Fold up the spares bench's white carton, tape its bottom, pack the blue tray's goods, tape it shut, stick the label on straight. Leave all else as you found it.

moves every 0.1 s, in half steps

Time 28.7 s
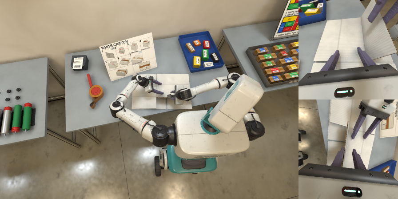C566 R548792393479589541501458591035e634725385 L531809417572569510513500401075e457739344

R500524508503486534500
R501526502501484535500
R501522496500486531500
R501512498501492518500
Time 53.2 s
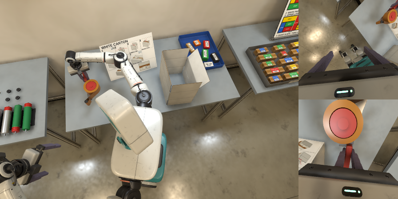C566 R387777415504600500407504463022e459717418 L387721271510595528541470586128e421684195

R508404421e482464488 L498496515508538521500
R507406419499500496500e474464482 L498494517506538521500
R505408418499498496500e475452478 L500494515503538520500
R505410416e481432474 L499496513503540520500
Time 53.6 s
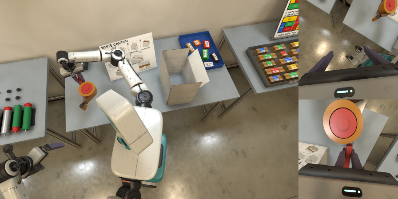C566 R389756398505600501408506462022e456708414 L387720275504595530568476569128e421685195

R506410414e485418469 L499496511501540518500
R504410414e490412461 L503494510497540519500
R504412414496502501500e491416457 L502494508494540518500
R503412417e490426453 L503494505494540516500
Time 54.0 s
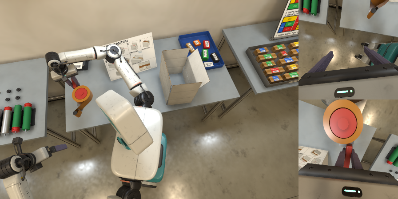C566 R389737379505600501407505463022e453689406 L387719277499596528589488544128e420685197

R503410417496500501500e490428447 L502496501494540516500
R501410417496500501500e490434440 L501498498491540515500
R500414423497502503500e496438439 L503498495489538513500
R499420434495502503500e497448443 L504498493489538513500
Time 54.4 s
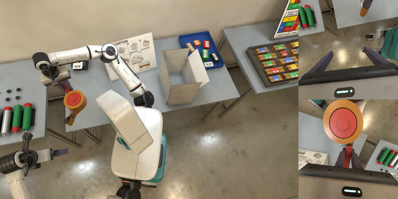C566 R390717361503600499407503463022e451674394 L387718276496597522599501515128e419684200

R499432449495502503500e494464454 L506498490489540513500
R498446463e496474462 L505500486489538511500
R499470482496500501500e501484479 L504502491491522506500
Re503494495
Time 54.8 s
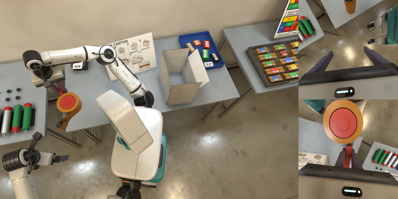C566 R389706353501600497407500464022e451668385 L388718274493598517599509489128e419683200

R501498502
L500500500500500500500
hold
hold
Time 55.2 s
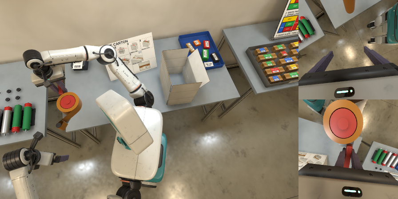C566 R389706353501600497407499464022e451668386 L388718274493598516599509489128e419683200

R502498499497500497500 B495500498
B488500495
B480500492
L504496501500500500500 B472500489
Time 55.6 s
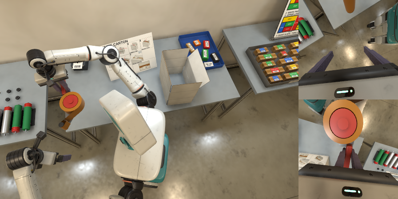C566 R394706354502600496406500466022e457668385 L392719275493598516599509487128e423683201

B464501485
B457501482
B451501480
B445501478
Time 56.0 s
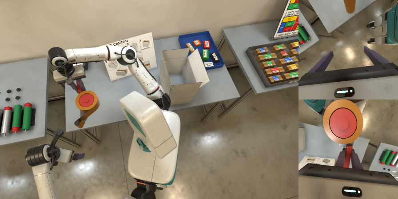C566 R416706357501600496404500471022e480668385 L410718278494598517598509482128e436683202

B440501476
B437501475
B435502473
B432502472
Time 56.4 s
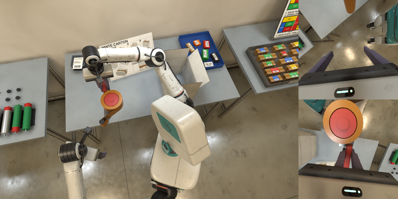C566 R450706359501600496402500478022e515668382 L437718281496598517596509474128e457683203

B431502472
B431502472
B433502472
B435501473
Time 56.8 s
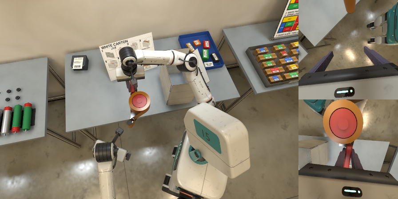C566 R486706358500600496401500487022e554668375 L467718281497598517594509466128e480683202

B438501475
B441501477
B446501478
B452501480
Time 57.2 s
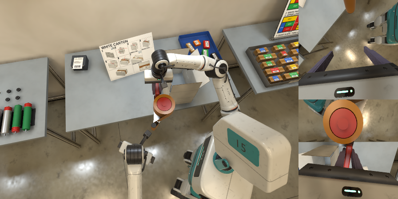C566 R518706354500600496400500494022e586668366 L493718279498598518591509459128e500683199

B459501483
B466501486
L498502499 B474500489
B481500492
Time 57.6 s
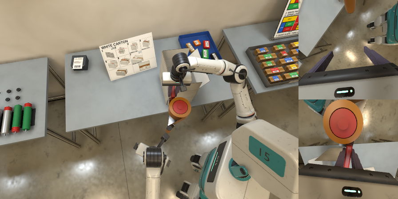C566 R536706351500600496400500499022e605668360 L508718277499598518589509455128e511683197

B489500496
B498500497
B508500491
R496500501 B518500479
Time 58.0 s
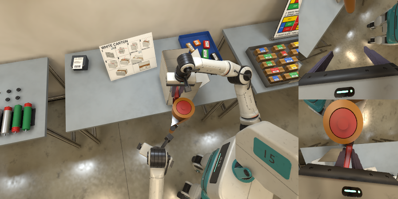C566 R539706351500600496400500500022e608668360 L510718278499598518588509454128e512683198

L499502504 B527499466
R501500504 B536498454
L499500504 B544498445
L499500504 B550497437
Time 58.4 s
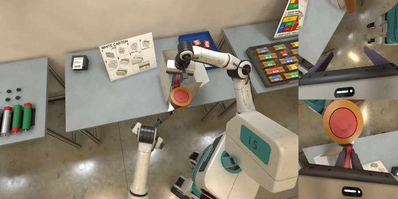C566 R541706370499600496401500514022e610668369 L501718301502598518581509442128e493683222

R498498501498502499500 B554496431
R502498501 B558496427
B559496425
B559496426
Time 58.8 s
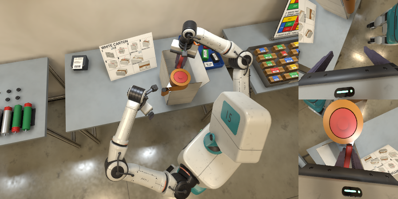C566 R548706400499600497407500536022e616668382 L495718341506598517566509426128e469683265

B557496428
B553497433
B547497440
R501496496 B540498449
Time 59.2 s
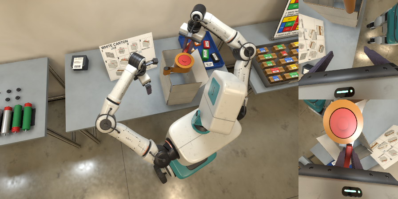C566 R561706425498600497416500555022e624668394 L497719379509598515550508414128e456683310

B533499459
R499496496 B524499470
L499498496 B514499482
R498496494
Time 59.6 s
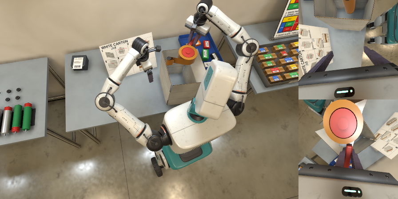C566 R569706436498600497422501563022e628668399 L500719397511598514541508409128e453683332

L498498494
L498498494
hold
hold
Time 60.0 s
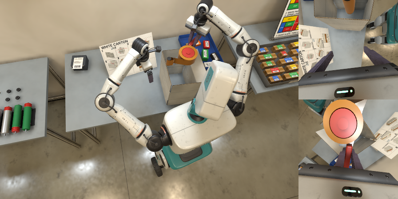C566 R569706435498600497422500563022e628668399 L500718396511598514541509409128e453683331

hold
L499500498
hold
hold
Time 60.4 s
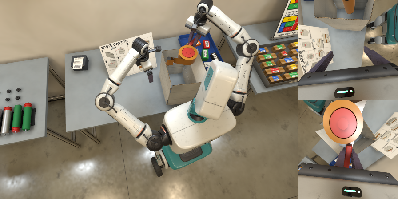C566 R569706436498600497422500563022e628668399 L500718396511598514541509409128e453683332

R526508505503508505500
R556518510509518510500
R581526518512524515500
R592532527512528515500
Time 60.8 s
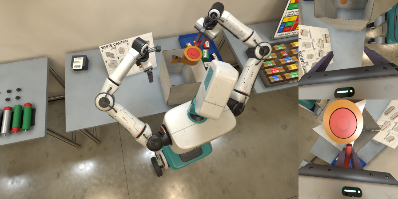C566 R582711439491599508432488573022e644671397 L500718396511598514541509409128e452683332

R596540534512526513500e611544475
R597546538511524511500
R597550538511522511500
R591550538507522511500
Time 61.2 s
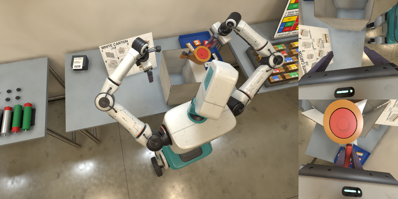C566 R604722448485597520449475582022e667683392 L500718396511598514541509409128e452684332

R563538527499540511500
R533522514491560515500
R518512506488570516500e514508490
R518510504488572518500e511504489
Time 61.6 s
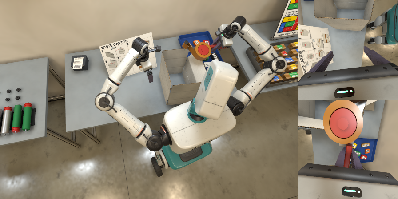C566 R611728451485596523494476597022e674690389 L500718396511598514541509409128e453683332

R518510506488570518500e514510490
R518512506489570520500e513514494
R516514506489570520500e514522496
R516514504489570520500
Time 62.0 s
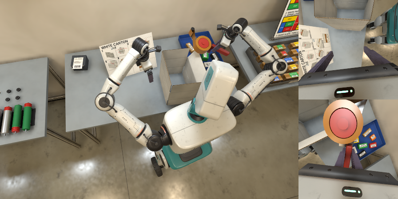C566 R616732452484596523548487587022e677692388 L500719396511598514541509409128e453684332

R516514504489570520500
R516512504491570519500
R515514502491570519500
R515516502489570520500
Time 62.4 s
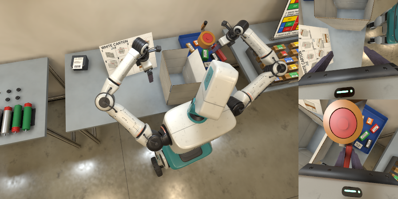C566 R619735453484596524587502549022e679696387 L500718396511598514541509409128e453684332

R515516502489570520500
R515516502490572517500
R513516501490570517500
R513516501490570517500
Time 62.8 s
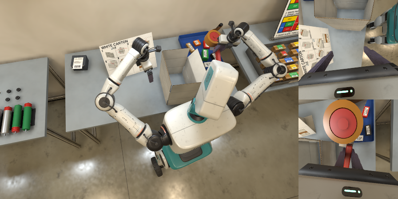C566 R622740454485596523598517495022e681699386 L500718396511598514541509409128e453684332

R515516500490570517500
R513516501490570517500
R512518499492572517500
R514522496491568515500
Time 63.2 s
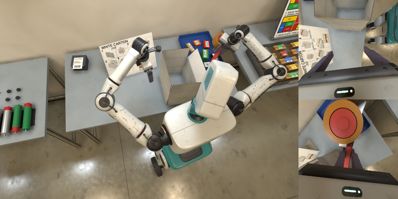C566 R626745454485596523578525442022e682703385 L500718396511598514541509409128e453684332

R521540492492550508500
R527562485492528500500
R525584471492504492500
R522598457491486488500
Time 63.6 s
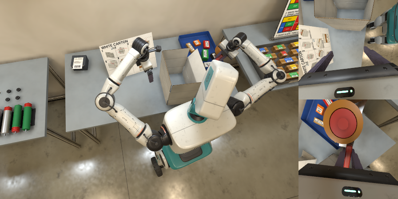C566 R631761449489598517568520429022e686709383 L500718396511598514541509409128e453684332

R514602444490480486500
R505598434490480486500
R496592429492480486500
R489588426493480488500
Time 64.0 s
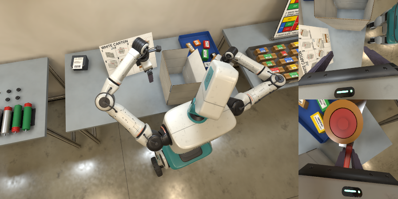C566 R631783434498600508580507440022e689716379 L500718396511598514541509409128e453684332

R487584427493482489500
R487582435494486491500
R490580463
R495574489
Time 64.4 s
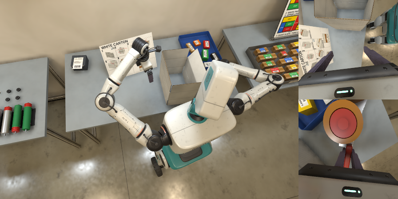C566 R629802423502600503585500447022e688718379 L500718396510598514541509409128e453684332

R500558500
R501542502502500499500e494508510 Le500498500
R501532502e494510508
R502528499
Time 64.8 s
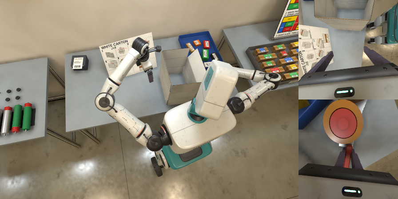C566 R629812423502600502585500447022e687719382 L500718396510598514541509409128e453683332

R501512502
R500502500
hold
hold
R500500500500502500533
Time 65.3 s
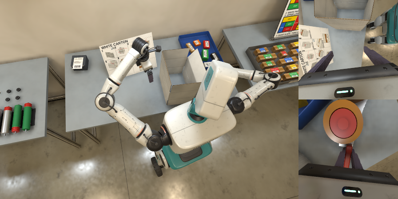C566 R629813423502600503584500447022e686719383 L500718396511598514541509409128e453683332

hold
hold
hold
hold
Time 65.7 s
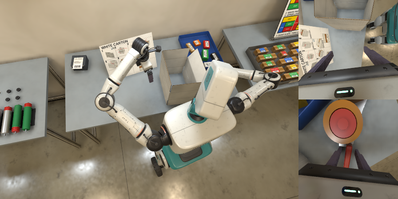C566 R629813423502600503584500446055e686719383 L500718396511598514541509409128e453683332

hold
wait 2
R500464500500500500540 L511500501
R500426500500498500540 L524500504
R502404501499494502540 L532500504
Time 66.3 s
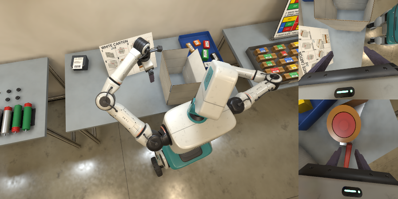C566 R629805423502600503584500446055e688719380 L503719397510598514541509409128e454683333

R505394503497486503540 L536500503
R501386504495472505539 L540500502
R497382505496458509500 L542500501
R491380505497452511500 L546500500
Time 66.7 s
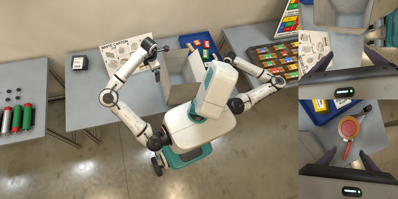C566 R629781424496600502593504464098e690719376 L511719397510598514541509409128e458681336

R482380503496450509500 L548500500
R472382503497450511500 L549500499501502498500
R462384504497450511500 L549500499
R453386502499448513500e468452542 L549502499
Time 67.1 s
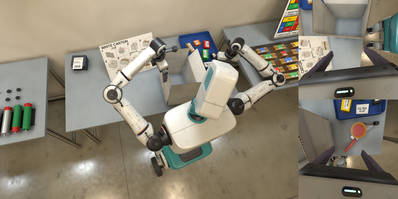C566 R623755425488599497599512501110e686713382 L522719397511598515540509409128e462679340

R447390502499448513500e463444541 L551502499
R440394501502450514500e456444543 L551502497
R430398502502450514500e449444543 L551504497
R422404504504448515500e441442543 L551506497
